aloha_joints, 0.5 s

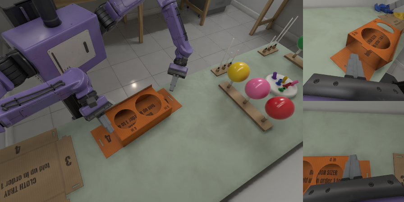R joints 113 49 74 137 23 104 63, 474 -142 146, 70 -11 -70, -11 -99 5, 0. L joints 140 40 1 103 57 -57 68, 525 228 77, 26 -83 -49, -94 -33 5, 0. Torso joints 633. Base. Camera 745 -266 714, -33 47 -82, 79 61 3
[2.438, 0.699, 0.014, 1.790, 0.990, -0.988, 1.183, 0.00, 1.970, 0.852, 1.293, 2.385, 0.410, 1.813, 1.100, 0.00, 0.633, 0.000, 0.000, 0.000]

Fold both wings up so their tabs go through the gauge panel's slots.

[2.523, 0.622, 0.031, 1.888, 1.115, -0.504, 1.115, 0.00, 1.927, 1.133, 1.192, 2.442, 0.261, 1.642, 1.095, 0.00, 0.632, 0.000, 0.000, 0.000]
